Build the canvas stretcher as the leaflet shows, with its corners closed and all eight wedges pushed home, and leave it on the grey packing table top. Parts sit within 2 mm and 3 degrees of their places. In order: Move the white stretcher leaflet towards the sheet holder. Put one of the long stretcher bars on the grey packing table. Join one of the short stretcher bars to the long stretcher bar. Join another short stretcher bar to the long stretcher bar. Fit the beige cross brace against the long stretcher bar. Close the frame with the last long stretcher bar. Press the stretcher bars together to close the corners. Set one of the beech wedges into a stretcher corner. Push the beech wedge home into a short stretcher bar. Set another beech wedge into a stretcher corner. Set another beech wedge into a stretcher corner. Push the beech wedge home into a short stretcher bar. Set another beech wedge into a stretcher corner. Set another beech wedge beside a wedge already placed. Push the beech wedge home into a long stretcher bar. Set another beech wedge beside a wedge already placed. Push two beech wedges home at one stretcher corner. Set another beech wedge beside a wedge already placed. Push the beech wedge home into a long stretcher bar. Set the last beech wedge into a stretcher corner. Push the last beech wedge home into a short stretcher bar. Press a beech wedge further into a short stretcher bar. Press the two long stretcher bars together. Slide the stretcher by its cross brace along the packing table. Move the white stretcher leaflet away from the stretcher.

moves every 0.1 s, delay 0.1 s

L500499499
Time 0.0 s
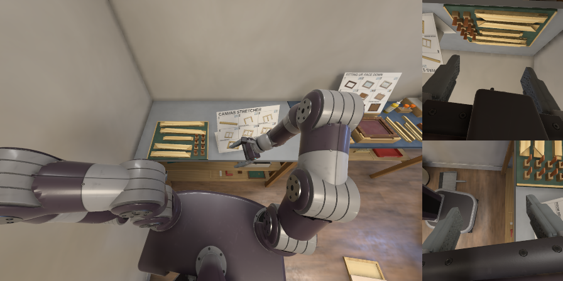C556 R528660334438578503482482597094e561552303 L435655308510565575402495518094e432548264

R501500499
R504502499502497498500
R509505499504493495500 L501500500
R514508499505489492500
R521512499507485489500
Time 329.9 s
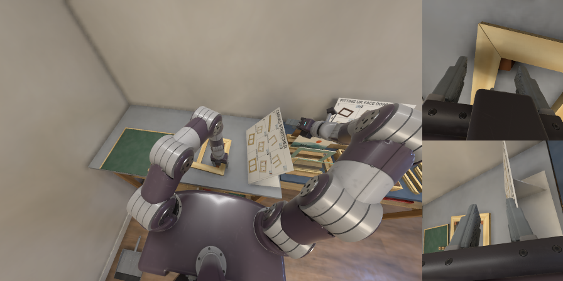C556 R599634367471561573586550492040e582549287 L517711345515599497404515526074e496588328

L500482503499491498500
L502488507498481496500
L504496511496472495503
L505499514495466493500
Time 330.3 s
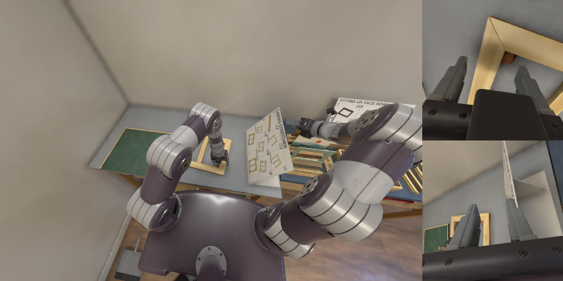C556 R599634367471561574586550492040e582550287 L519706348519598498402519505074e494584328

L505499515495464492500
L506498516495464492500
L506498516496464492500
L505498516496463491500
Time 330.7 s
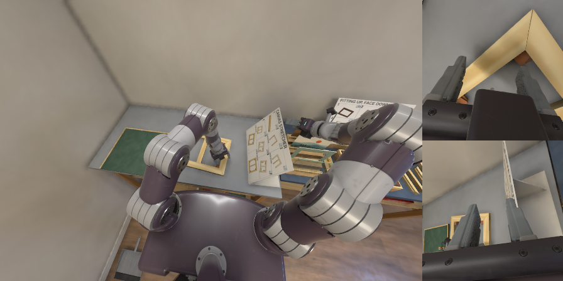C556 R599634367471561573586550492040e582549287 L521705355530595504417528452077e490587329

L505498516496463491500
L505498517496464490500
L504498517496464490500
L504498518496464489500
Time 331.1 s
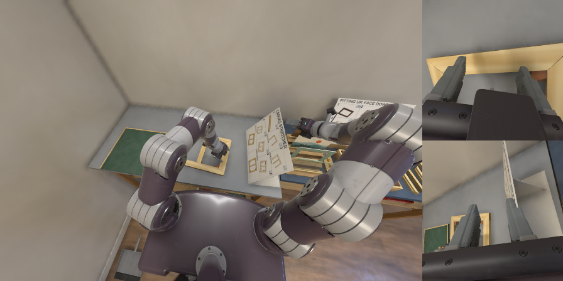C556 R599634367471561573586550492040e582550287 L524705362538591517460533414077e488589327

L504498518497465489500
Re500499501 L503498518498465488500e496513485
Re501498501 L503498518498464488500e496515482
L503498518498464487500
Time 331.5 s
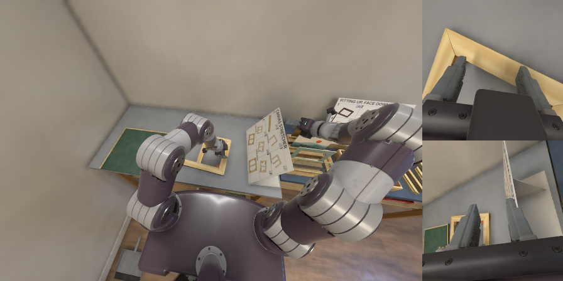C556 R599633367471561573586550492040e583549287 L526704370540585533515530406077e487594321

L503497518499465487500
L502497517500467487500
L502497516500468487500e502517486
L501498517501467486500e511509499
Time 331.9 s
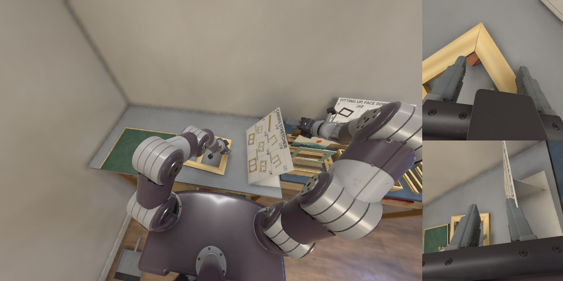C556 R599633367471561573586550492040e583549287 L527703378535579551565519427077e486602314

L500499518502467486500e516505506
Re501499501 L499500516503470487500e516508505
Re501499501 L500504511503476490500e514511503
L500510506502486494500
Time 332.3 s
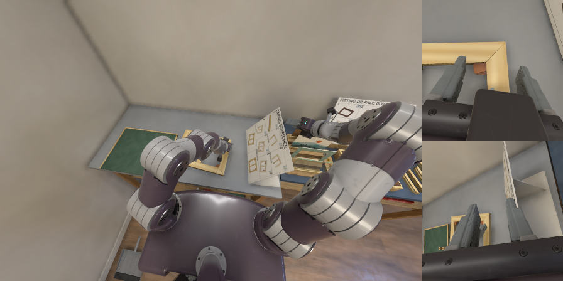C556 R599633367471561574586550492040e583549287 L528704386523571566594503465077e493605316

L500515502501494497500
L499510500
L499503499
hold
